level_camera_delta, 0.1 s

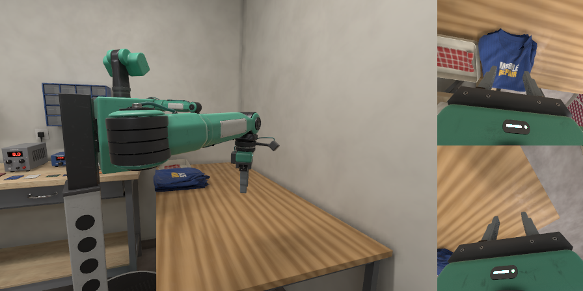R 87 236 654, 0 100 0, -22 0 -98, 50. L -158 164 1397, 0 100 1, 28 1 -96, 60. Base. Camera 477, 0 15 99, 100 -1 0

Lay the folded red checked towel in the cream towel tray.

R500500500 L509500489 B500500500
